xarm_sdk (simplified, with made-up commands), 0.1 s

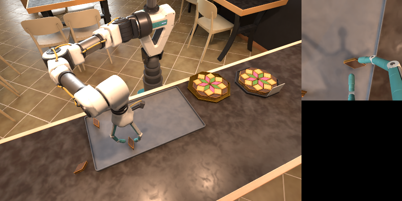R 577 -392 49, 2 5 -100, 89 -45 0, 115, tips 0 -138 177, 21 12 199, -26 15 200. Base. Camera 950 -452 721, -59 26 -77, 44 90 -4
arm.set_servo_cartesian([576.8, -391.6, 49.4, 179.9, -3.0, 63.3])
arm.set_gripper_position(559)
arm.move_thumb(0.0, -137.8, 177.3)
arm.move_index(21.2, 12.1, 199.5)
arm.move_middle(-25.8, 14.5, 199.8)
base.move(0.0, 0.0, 0.0)

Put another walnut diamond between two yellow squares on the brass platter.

arm.set_servo_cartesian([576.4, -391.0, 44.9, 179.9, -3.0, 63.3])
arm.set_gripper_position(549)
arm.move_thumb(0.0, -137.0, 177.7)
arm.move_index(21.4, 12.1, 199.4)
arm.move_middle(-22.8, 12.5, 199.8)
base.move(0.1, 0.0, 0.0)
